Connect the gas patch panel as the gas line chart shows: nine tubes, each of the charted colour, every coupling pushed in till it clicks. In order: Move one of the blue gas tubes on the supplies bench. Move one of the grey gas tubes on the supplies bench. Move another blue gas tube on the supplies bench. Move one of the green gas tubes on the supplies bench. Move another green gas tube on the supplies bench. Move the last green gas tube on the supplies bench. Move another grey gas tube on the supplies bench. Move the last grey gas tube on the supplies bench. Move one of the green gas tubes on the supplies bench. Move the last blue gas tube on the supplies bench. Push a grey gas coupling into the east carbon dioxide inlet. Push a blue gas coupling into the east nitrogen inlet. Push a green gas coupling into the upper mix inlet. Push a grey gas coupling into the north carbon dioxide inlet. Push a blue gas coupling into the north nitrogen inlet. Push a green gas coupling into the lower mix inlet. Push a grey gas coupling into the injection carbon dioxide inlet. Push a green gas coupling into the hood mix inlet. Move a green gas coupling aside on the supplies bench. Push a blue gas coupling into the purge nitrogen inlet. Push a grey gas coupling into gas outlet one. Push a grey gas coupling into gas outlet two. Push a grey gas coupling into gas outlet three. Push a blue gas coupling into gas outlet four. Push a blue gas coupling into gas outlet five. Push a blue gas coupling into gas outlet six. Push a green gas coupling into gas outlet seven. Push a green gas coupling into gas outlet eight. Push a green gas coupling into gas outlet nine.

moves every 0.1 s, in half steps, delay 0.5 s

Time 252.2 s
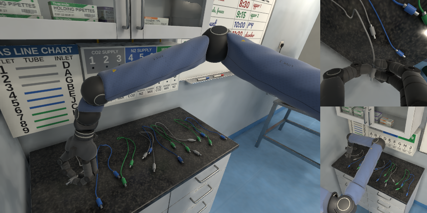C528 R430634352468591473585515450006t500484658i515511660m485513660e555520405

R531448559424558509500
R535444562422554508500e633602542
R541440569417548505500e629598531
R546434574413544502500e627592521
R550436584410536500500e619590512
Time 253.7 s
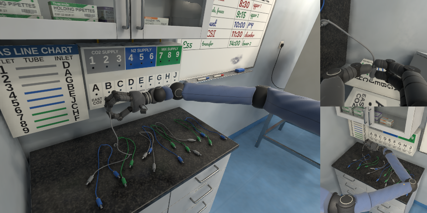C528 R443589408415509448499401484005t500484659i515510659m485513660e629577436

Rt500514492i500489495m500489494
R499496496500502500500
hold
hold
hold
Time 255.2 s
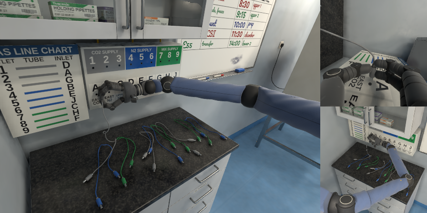C528 R434587419415508449499401486006t500484659i515511660m485513660e619576435

R496498509
R493498506
R490498502
R491496498
R491496498
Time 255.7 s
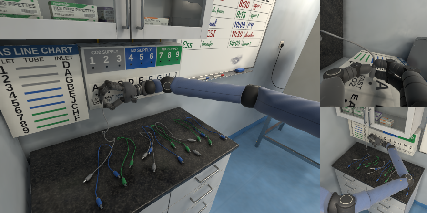C528 R434587421415508448499401487006t500484659i515511660m485513660e619577435

R494496499
R496496501
R498496502
R498496502
R499496504
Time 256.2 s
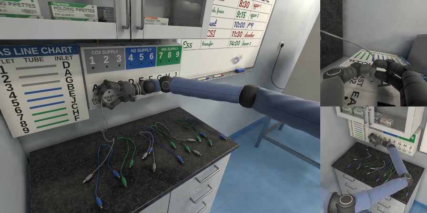C528 R432587422415508448499401488006t500484659i515511660m485513660e616577434

hold
Rt500516490i500487493m500487493
Rt500518489i500485492m500486492
Rt500520487i500484491m500484491
hold
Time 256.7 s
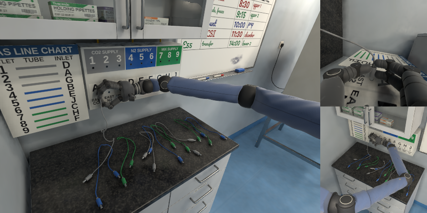C528 R431587423415508448499401488006t500484659i515511660m485513660e615576434

R496496503
R493496507
R492496510
R494498509e487494498
R494496511
R493496514
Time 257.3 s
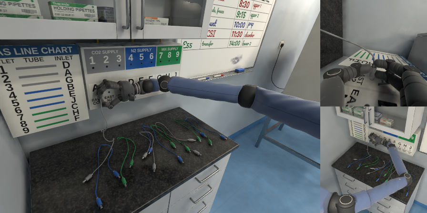C528 R431587423415508448499401488005t500484659i515510660m485513660e615576434

hold
hold
hold
hold
hold
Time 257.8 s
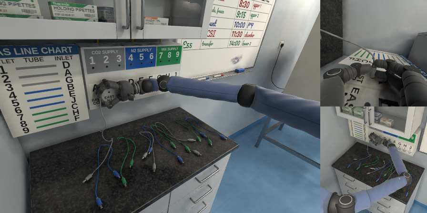C528 R429587424415508448499401488005t500484659i515510660m485513660e613575434

hold
R496498503t500517489i500486492m500486492
Rt500508494i500496496m500495496
R498498500t500497498i500507499m500505499
Rt500493500i500511501m500508500
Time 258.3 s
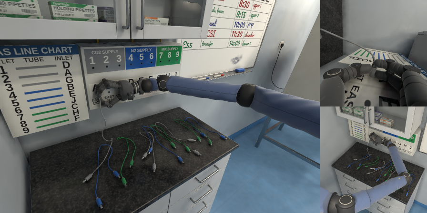C528 R429587425415508448499401488005t500484659i515510660m485513660e613575434

R502496500t500492500i500511501m500508500
R505494497t500494501m500507501
R516494501t500498500i500502500m500506501
R527496501
R544500497t500501500i500499500m500500501
R558500484m500498500
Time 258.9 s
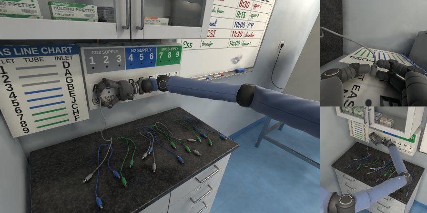C528 R429587426414508449498401488019t500478658i515520660m485519659e613575434

R574502462
R578508441504498501500e581504506
R564522415527496505500m500499500
R545532399553492510500
R518538398572484512500
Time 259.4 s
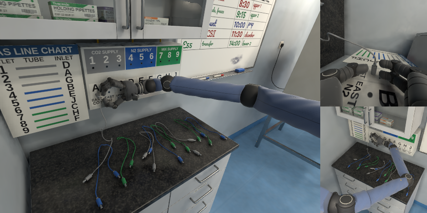C528 R438588426414508449498401488024t500477658i515522660m485523661e622576435

R500544410584478511500
R488542421588472512500
R489542429588468512500e450432504
R493540434586462511500e443424501
R493538438584458509500
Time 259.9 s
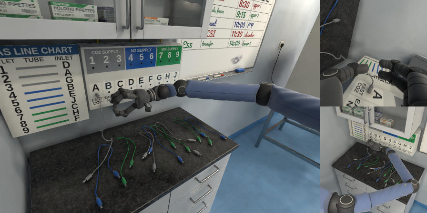C528 R452595405416519449506410457023t500477658i515522660m485522660e636571437

R494540442581454506500
R497538447578450504500
R502536453576444503500
R505532456573440499500e414410477
R508530460569436498500e406404468
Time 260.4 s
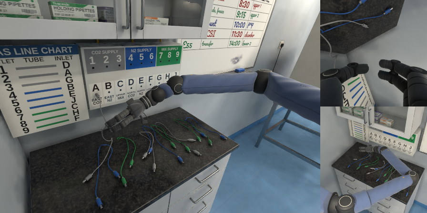C528 R450607388427547451538467413023t500477658i515522660m485522660e624554438

R513528463564432495500e406404462
R518526468562430491500e405406454
R521522471557426490500e403406446
R523518475552424487500e399406437
R526518476550422484500e397408427
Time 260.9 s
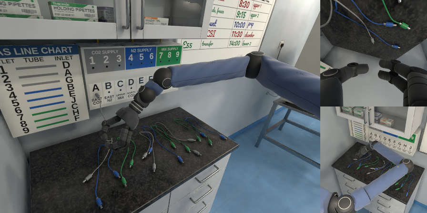C528 R452618376447574458578522441023t500477658i515522660m485522660e604533433

R527514480545420481500e395412417
R527512484538418478500e396418409
R526514488532424477500e403440414
R523518491524434479500e417480435
R517526492517452482500e436504456
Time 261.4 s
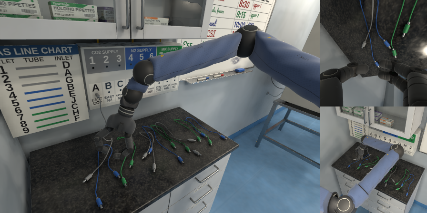C528 R459626371476594474594529516023t500477658i515522660m485522660e581509418

R511532494510472488500e451514471
R505522495505486493500
hold
hold
hold
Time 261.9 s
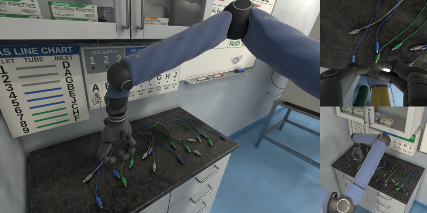C528 R465631370502600493568504573023t500477658i515522660m485522660e561496401

hold
hold
R488508480500506500500
R476518462500510502500
R462532445502514500500
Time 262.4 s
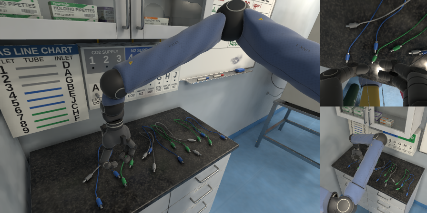C528 R466634370506600495563500578023t500477658i515522660m485522660e558497398

R454538436502518500500
R451552428500518500500
R451560432500518502500
R462564443500516502500
R470564455500512502500
R482556471500508502500
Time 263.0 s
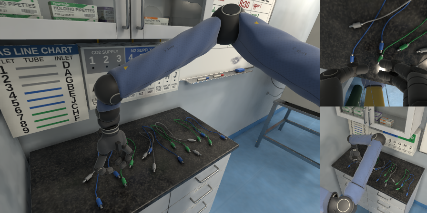C528 R460639361506600495569500572023t500477658i515522660m485522660e549503394

R490544484
R496528493500502502500e489522494
R499516496
hold
R502500498
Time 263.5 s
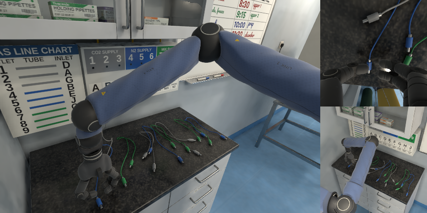C528 R450655347505600495578499562023t500477658i515522660m485522660e537518387

hold
hold
R502500498500498500500i500500501
R502500498500494500500t500504500i500497501m500496500
Ri500496501m500495500
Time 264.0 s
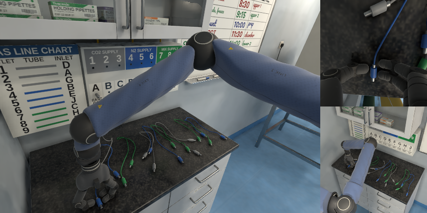C528 R449661346504600495579500561023t500477658i515522659m485522660e535520387

R501500496t500504500i500496501m500495500
Rt500503500i500496501m500495500
Rt500503500i500496501m500495500
Rt500499500i500496501m500498500
Rt500498500i500496501m500500499
Ri500496501
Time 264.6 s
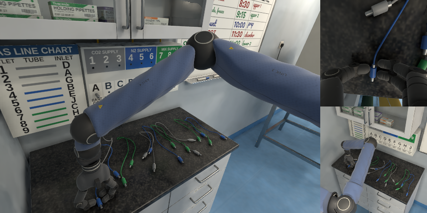C528 R450661346504600495578500563015t500481658i515518659m485518660e535520386

Ri500496501
Ri500495500
Ri500495500
Rt500505498i500498499m500497499
Rt500512494i500494496m500492496
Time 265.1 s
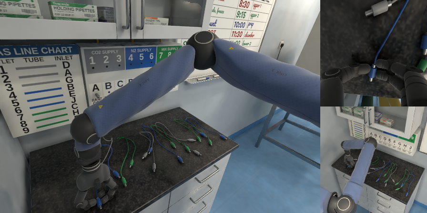C528 R450661346504600495578500563012t500480659i515513660m485515660e535520386

Rt500519490i500488493m500486493
Rt500519489i500486492m500485492
R502494498
R502488498
R500476498498502500500t500516490i500487493m500486493
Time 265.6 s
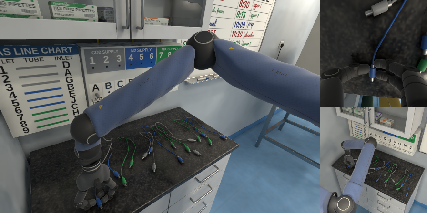C528 R450661346504600495578500563008t500482658i515510659m485514659e535520386

R499462496498504502500t500513493i500489495m500489495
R501442496497514505500
R503420495491526508500
R504392497483546516500t500514492i500488494m500488494
R504372497476562521500e606484588
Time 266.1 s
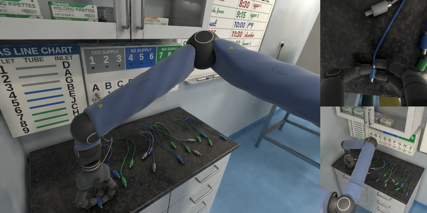C528 R450659346504600494578500563006t500484658i515510659m485514659e536519387

R504366499468572521500t500516490i500487492m500486493
R502368500463576520500t500518489i500484491m500484492
R502382508457578517500
R503396516448578515500e626556584
R508414527441576512500t500519488e629572580
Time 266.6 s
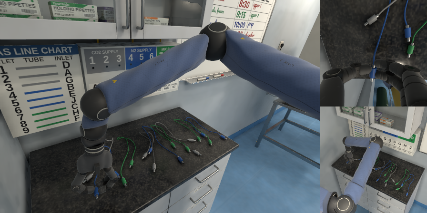C528 R450637345490598485593515535006t500484658i515510660m485514660e553512401

R509426535439574511500
R513440542434570507500
R518450547429568504500
R524460556425564501500e627606543
R527466562422558500500e625600531
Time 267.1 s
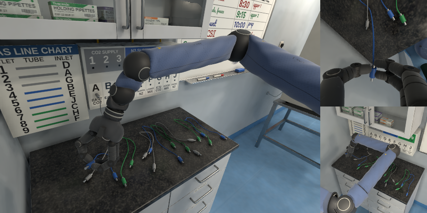C528 R450607348459584466587526459005t500484658i515509660m485513660e584521423

R533474569418552498500e628596525
R535480572416548497500e623600513
R539480580413544495500e622592506
R542484585411538492500
R542486597408530490500
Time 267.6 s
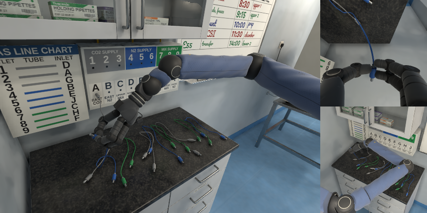C528 R454594362433558454546483413005t500484658i515510660m485513660e615544436

R536484607408524490500
R516490619416518491500
R491494624431512494500e509550492
R456500621458506496500e461530498
R429506611482502500500e425516501
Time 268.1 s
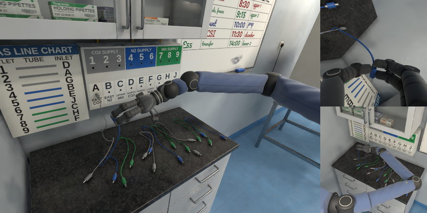C528 R463588384418527449510420441005t500484658i515510660m485513660e644564438

R424506589e414510501
R439504570
R459500549
R476500532
R487500515t500518489i500485492m500485492
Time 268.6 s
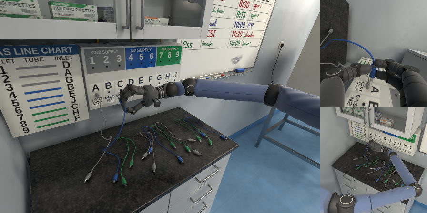C528 R457586415415508448499401486005t500484658i515510660m485513660e642574437

Rt500515492i500488494m500488494
R499498496t500514492
hold
hold
hold
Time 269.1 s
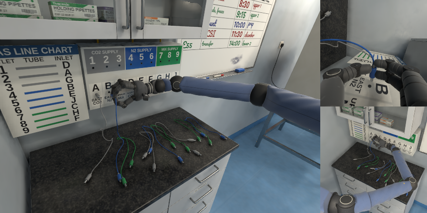C528 R446587428415507448500401486005t500484658i515510660m485513660e630574437

hold
hold
hold
hold
hold
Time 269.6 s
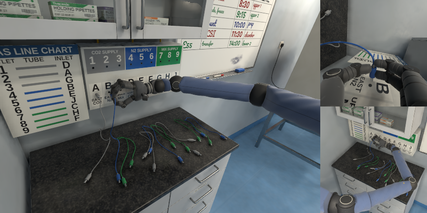C528 R446587428415508449500401486006t500484659i515510660m485513660e630574437

hold
hold
hold
hold
hold
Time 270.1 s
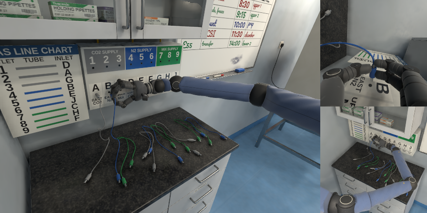C528 R446587428415508449500401486006t500484659i515510660m485513660e630574437

R501496506495500497500
R501494514491500494500
R497496513493500493500
R491496506
R490496500
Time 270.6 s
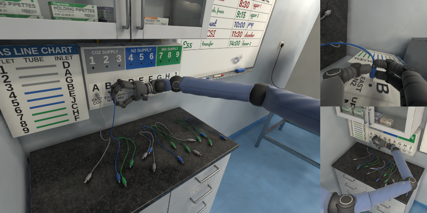C528 R446587428415508449500401486006t500484659i515510660m485513660e630574437

R492496500
R494496499
R494494501
R496496501
R496496503
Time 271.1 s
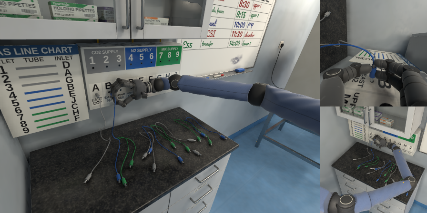C528 R445587430415508448496401491006t500484659i515510660m485513660e628574436

R498498502
R499496504t500515491
Rt500517490i500486492m500486493
Rt500518488i500485491m500484491
Rt500519488i500484491
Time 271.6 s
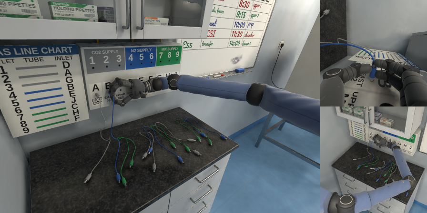C528 R443587431415508448496401491006t500484659i515510660m485514660e626574436

hold
hold
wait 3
R496498503
R495498507
R492498510
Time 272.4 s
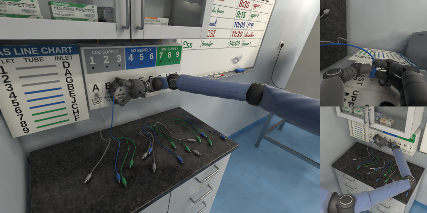C528 R443587432415508448496401491005t500484659i515510660m485513660e626574436

R492498510
R492496512500502500500
R492496512
R492498512
hold
hold
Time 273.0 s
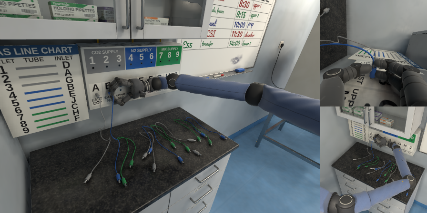C528 R442587433415508448496401491005t500484659i515510660m485513660e624574436

hold
R496496503
R498496502t500513492i500490494m500490494
R500496500t500502498i500503498m500500498
Rt500494501i500511500m500507500
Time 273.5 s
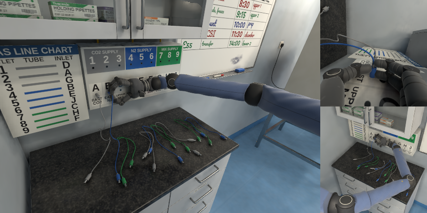C528 R442587434415508449496401491005t500484659i515510660m485513660e623574436

R502496500t500492501i500512500m500508500
R504496499t500492501i500511501m500508500
R514496499t500497499i500504500m500506500
R527496501t500500499m500504500
R544498495i500499500m500501500
R558500486i500499500m500498500
R572504465e574504501
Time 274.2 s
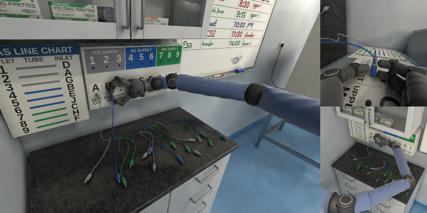C528 R442587435415508449496401491022t500477659i515521660m485521660e624574436

R578510441504498499500e582500500
R564522415521496502500e569488500
R544536397544492503500
R517548392566486503500
R496554401580480502500
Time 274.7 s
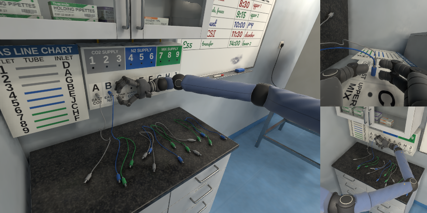C528 R456588431414509449496401490023t500477658i515522660m485522660e637574437

R484556411586474501500
R484554422587468498500
R486548429585462495500e422424506
R489544435580456494500e413420504
R494542440578450492500e405420493
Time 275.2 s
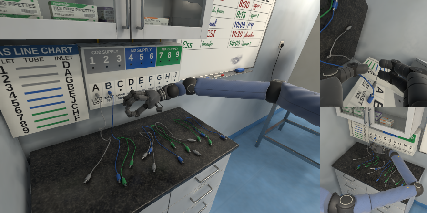C528 R463601407419531450504418443023t500477658i515522660m485522660e646567438

R499540447575446489500e402416490
R504536452571442486500e392414481
R507528456566438484500e388406474
R514528458561434479500
R519526461558432476500
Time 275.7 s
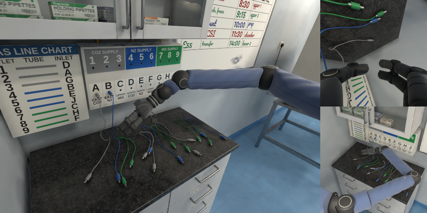C528 R461614391435562457530469410023t500477658i515522660m485522660e628549438

R524520467552428473500
R528520468547426470500
R527520474539432470500e382424432
R524524479529442472500e393440434
R517530484520458478500
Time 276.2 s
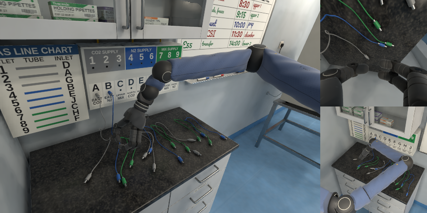C528 R465624382465589472576510436023t500477658i515522660m485522660e601526431

R510534490511476485500
R505522495505490493500
hold
hold
hold
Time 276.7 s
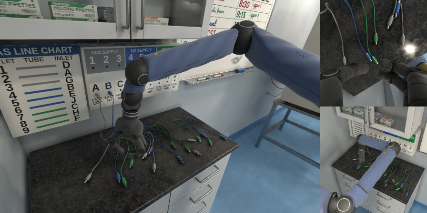C528 R473631377496600491599503489023t500477658i515522660m485522660e576509416

R499498494
hold
hold
R499498496
hold
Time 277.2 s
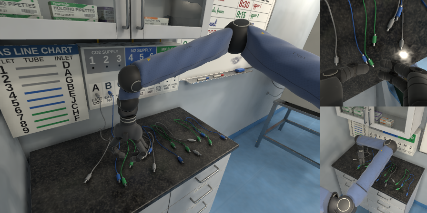C528 R473634377500600493600500494023t500477658i515522660m485522660e572509414

R501498496
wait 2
R503508514
R504520530
R505534546500502500500
R505544554500504500500
R505558556
